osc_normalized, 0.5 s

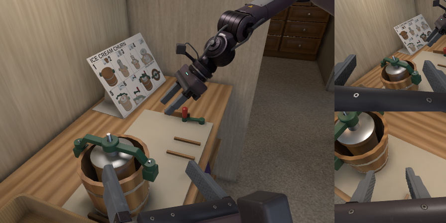R 534 -138 251, 59 40 -70, 57 -82 0, 50. L 408 210 382, 73 -68 -7, -66 -66 -36, 110. Camera 316 388 615, 32 -76 -56, -93 -37 -2

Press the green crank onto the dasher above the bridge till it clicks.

[-0.237, -0.636, -0.279, -0.002, -0.002, -0.116, 0.09, -0.001, -0.002, 0.000, 0.000, 0.000, 0.000, -1.00]
